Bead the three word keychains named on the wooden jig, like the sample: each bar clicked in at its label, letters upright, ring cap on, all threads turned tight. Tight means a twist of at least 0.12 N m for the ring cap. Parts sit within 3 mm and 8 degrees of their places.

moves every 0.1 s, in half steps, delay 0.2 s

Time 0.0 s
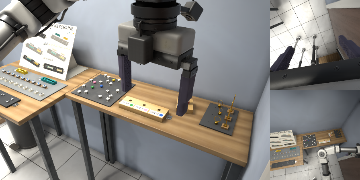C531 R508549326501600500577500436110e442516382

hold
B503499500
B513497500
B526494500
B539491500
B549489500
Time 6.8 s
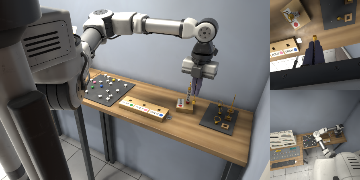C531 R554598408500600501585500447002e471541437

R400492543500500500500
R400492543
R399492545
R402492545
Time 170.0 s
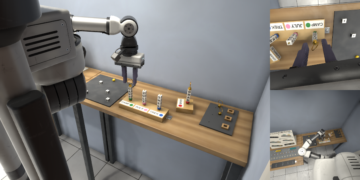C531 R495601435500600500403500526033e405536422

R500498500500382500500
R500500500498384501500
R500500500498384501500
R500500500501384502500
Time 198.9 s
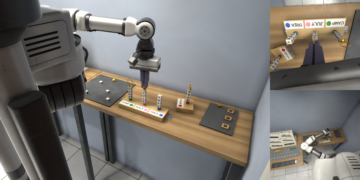C531 R510601426500600500410500544002e419536430

R499500498500618500500e500532506
R499500498500616500500
R500500500498616501500
R498500501498618501500
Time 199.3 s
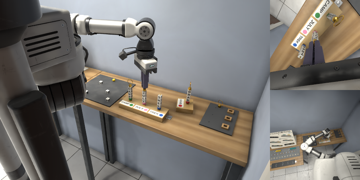C531 R510601426500600501473499596002e419542431

R498500501500618500500
R497500500499616498500
R498500501500616500500
R500500500500616500500
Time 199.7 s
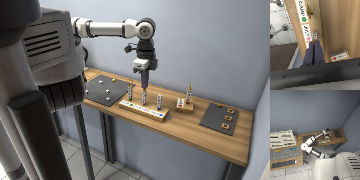C531 R510601426500600500553500585002e419546432

R500500500500618500500
R498500501500618500500
R498500501500618500500e501520502
R500500500500616500500
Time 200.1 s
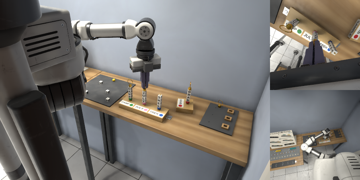C531 R510601426500600500598500518002e420550432

R500500500500616500500
R500500500500616500500
R500500500499618498500
R500500500500618500500
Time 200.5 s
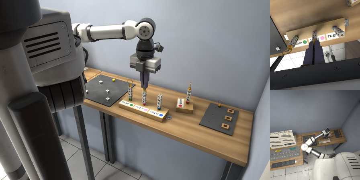C531 R510601426500600501579500439002e420553432

R500500500500610500500
R500500500500570500500
R500500500500528500500
hold
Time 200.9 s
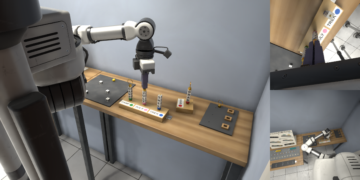C531 R510601426500600500513500401002e420556432

hold
R500500500498500501531
hold
hold
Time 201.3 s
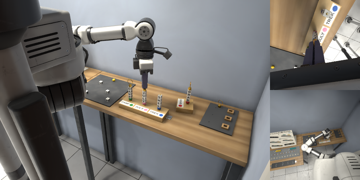C531 R510601426500600501508501400002e420556432

hold
hold
hold
R500500500500492500500
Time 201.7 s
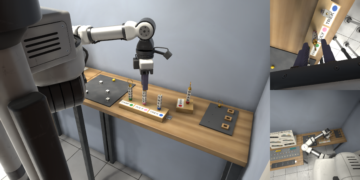C531 R510601426500600500508500400033e420556433

R500500500500454500500
R500500500500412500500e500498500
R500500500500388500500
R500500500500382500500
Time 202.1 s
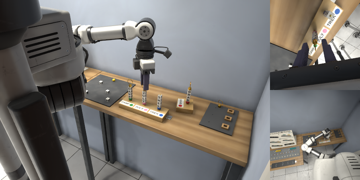C531 R510601426500600500529500404033e420555432

R500500500501382502500
R500500500500384500500
R500500500500384500500
R498500501498382501500
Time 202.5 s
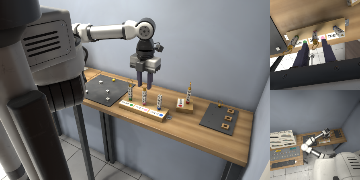C531 R510601426500600501590500457033e420553432

R500500500498382501500e502486499
R500500500500384500500
R500498500500384500500
R500498500500384500500e499486498
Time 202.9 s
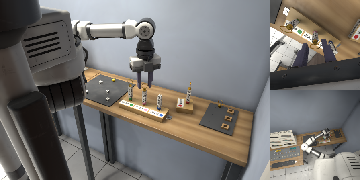C531 R510601426500600500593500538033e420550432

R500500500500382500500
R502502499500382500500
R500502500498384501500
R500500500500384500500
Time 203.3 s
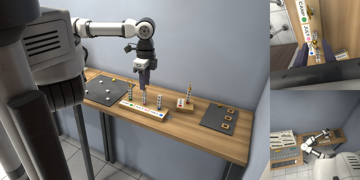C531 R510601426500600500534500594033e419547432

R500498500501382502500
R500500500501382502500
R500500500498384501500e500482497
R500500500500384500500
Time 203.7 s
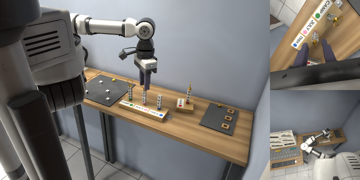C531 R510601426500600500453500588033e419542431

R500500500500384500500
R500500500500382500500
R500500500500382500500
R500500500500384503500e503474495
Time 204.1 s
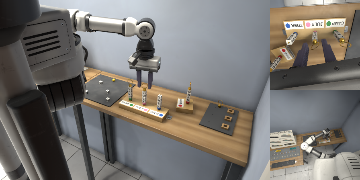C531 R510601426500600500403500525033e419537430

R500500500500384503500
R500500500500382500500
R500498500500382500500
R500498500500392500500e503472492
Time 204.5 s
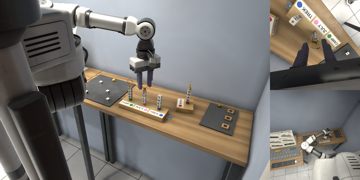C531 R510601426500600500417500445033e420531429

R500500500500430500500
R500502500500472500500
hold
R500500500500500500467
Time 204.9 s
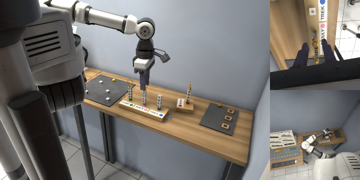C531 R510601426500600500465500406033e421525427

hold
hold
hold
hold
hold
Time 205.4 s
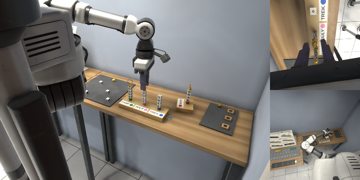C531 R510601426500600500465500406021e421525427

hold
hold
R500500500500508500500
R500500500500546500500
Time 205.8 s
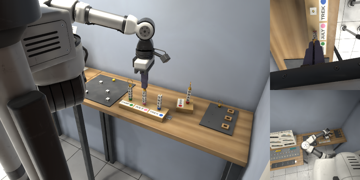C531 R510601426500600500465500406002e421525427

R500500500500588500500
R500500500500612500500
R500500500500616500500e493538511
R500500500500618500500
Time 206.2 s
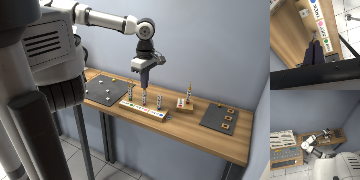C531 R510601426500600500430500428002e420527428

R500500500500618500500
R500500500499618498500
R500498500499616498500
R499498498500616500500
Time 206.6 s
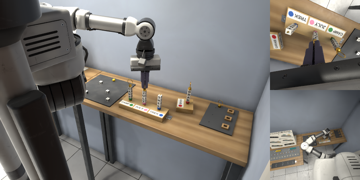C531 R510601426500600501400500504002e420534429

R499498498500618500500
R499498498500618500500
R500498500500616500500e500530506
R500498500500616500500
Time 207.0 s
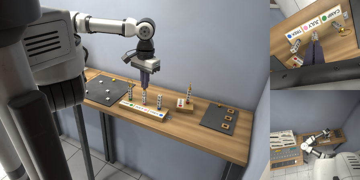C531 R510601426500600501436500577002e419539430

R500498500498618501500
R500498500500618500500
R497498500499616498500
R497498500499616498500
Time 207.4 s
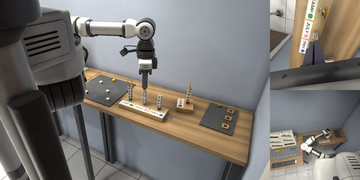C531 R510601426500600500514500599002e420545431

R500498500500618500500
R500498500500618500500
R500498500500616500500
R500498500500616500500e500522503
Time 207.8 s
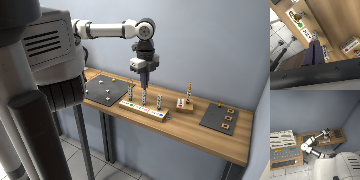C531 R510601426500600500583500556002e419548432

R500498500500618500500
R500498500500618500500
R500498500499616498500
R500498500499616498500
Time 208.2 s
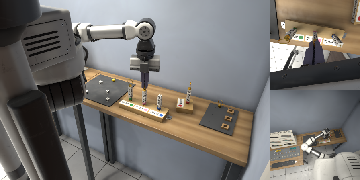C531 R510601426500600500597500476002e420552432

R500498500500618500500
R500498500500618500500
R500498500500610500500
R500498500500570500500
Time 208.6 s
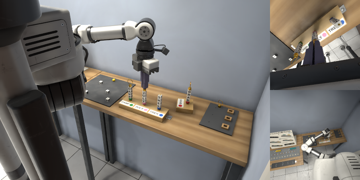C531 R510601426500600500548500412002e420555432

R500498500500528500500
hold
hold
hold
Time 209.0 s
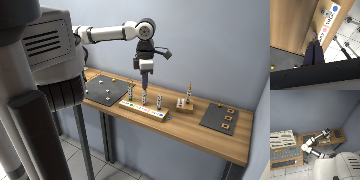C531 R510601426500600500508500400002e420556433

hold
hold
R500496500
hold
hold
R500496500500500500531
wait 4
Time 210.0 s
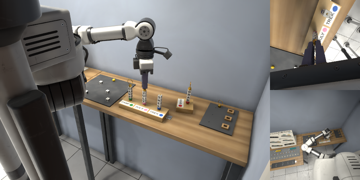C531 R510601426500600500508500400013e420556432

hold
R500500500500476500500
R500500500500430500500e500500500
R500500500500396500500
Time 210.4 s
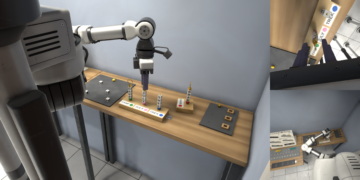C531 R510601426500600500509500400033e420556433

R500500500500384500500
R500500500498384501500
R499500498498384501500
R500500500498384501500
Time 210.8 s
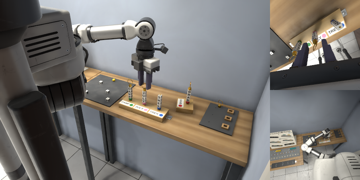C531 R510601426500600500572500431033e420555432

R500500500500382500500e499490498
R498500501500382500500
R499500498500384500500
R500500500498384501500
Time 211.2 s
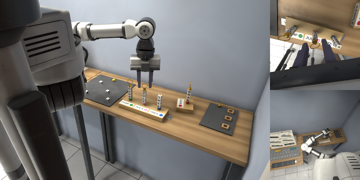C531 R510601426500600500600500507033e420551432

R500500500500384503500
R500500500501382502500
R500500500500382500500
R500500500500382500500e497486497
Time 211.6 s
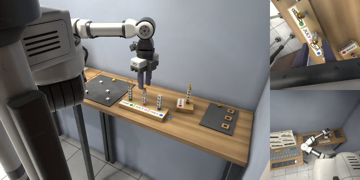C531 R510601426499600500562500579033e420548432

R500500500500384500500
R500500500500384500500
R500500500500384500500
R500500500500382500500
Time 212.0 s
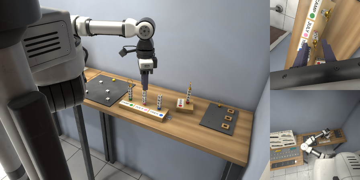C531 R510601426500600500483500599033e419544431

R500500500500382503500e503476497
R500500500500384503500
R500500500500384500500
R500500500500384500500
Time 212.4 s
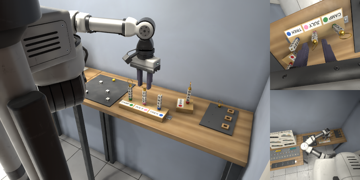C531 R510601426500600500415500553033e419539430

R500498500500382500500e500476494
R500498500501382502500
R500500500501384502500
R500500500500384500500
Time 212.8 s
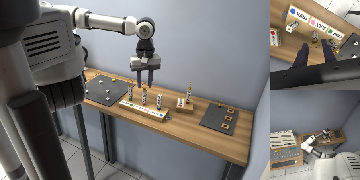C531 R510601426500600500404500473033e420533429

R500500500500382500500
R500500500500408500500
R500500500498452501500
hold
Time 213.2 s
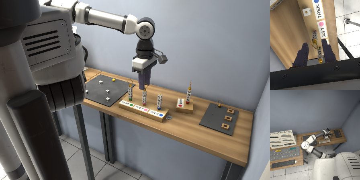C531 R510601426500600501454501411033e421526427

hold
R500500500500502500467
hold
hold
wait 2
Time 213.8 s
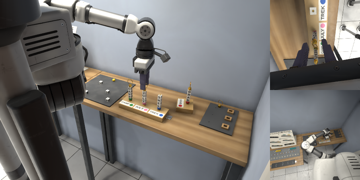C531 R510601426500600500465500406033e421524427

hold
hold
hold
R500500500500524500500e495514504
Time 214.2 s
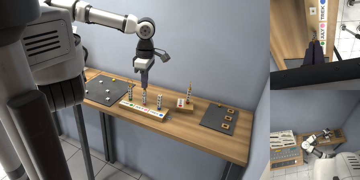C531 R510601426500600500465500406002e421524427

R500500500500566500500
R500500500499598498500
R500500500499610498500
R500500500500612497500
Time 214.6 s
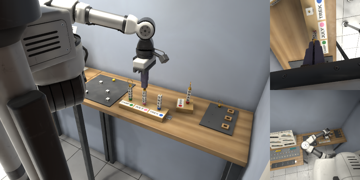C531 R510601426500600500446500416001e421527427

R499500498502612499500
R499500498500612500500
R500500500500612500500e497536508
R499500498497612500500
